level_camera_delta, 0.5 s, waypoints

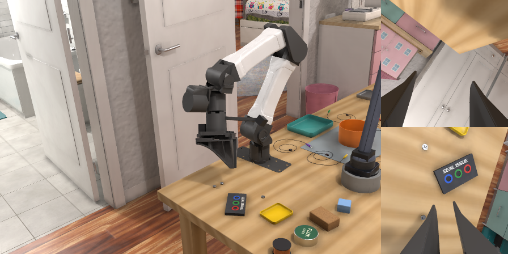R 77 540 954, -4 90 -44, -32 -43 -84, 24. L 430 518 532, -67 54 -50, 73 39 -56, 75. Camera 623, -3 40 91, 100 7 0

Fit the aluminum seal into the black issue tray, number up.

R532517481513444543500
